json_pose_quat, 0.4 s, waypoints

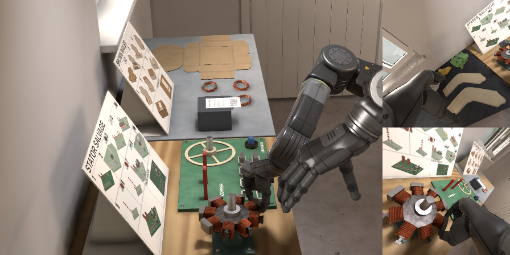R 592 -100 93, 1 0 -100, 50 -87 0, 18, tips 15 24 124, 15 69 125, 7 45 63, -10 43 56, -22 42 51. L 527 283 360, -1 0 -100, -100 0 1, 96, tips 15 12 123, 21 -106 124, 4 -106 125, -13 -107 122, -28 -104 102. Base. Camera 723 1145 939, 1 -89 -45, -100 1 -5
{"right": {"position": [0.592, -0.100, 0.093], "rotation": [0.001, 0.966, 0.257, 0.003], "gripper": 0.018, "thumb": [0.015, 0.024, 0.124], "index": [0.015, 0.069, 0.125], "middle": [0.007, 0.045, 0.063], "ring": [-0.010, 0.043, 0.056], "little": [-0.022, 0.042, 0.051]}, "left": {"position": [0.527, 0.283, 0.360], "rotation": [0.002, 0.707, -0.707, -0.002], "gripper": 0.096, "thumb": [0.015, 0.012, 0.123], "index": [0.021, -0.106, 0.124], "middle": [0.004, -0.106, 0.125], "ring": [-0.013, -0.107, 0.122], "little": [-0.028, -0.104, 0.102]}, "base": [0.000, 0.000, 0.000]}

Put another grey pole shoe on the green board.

{"right": {"position": [0.591, -0.097, 0.114], "rotation": [0.001, 0.970, 0.242, 0.002], "gripper": 0.003, "thumb": [0.016, 0.040, 0.120], "index": [0.017, 0.053, 0.121], "middle": [0.007, 0.044, 0.064], "ring": [-0.010, 0.042, 0.056], "little": [-0.021, 0.042, 0.051]}}
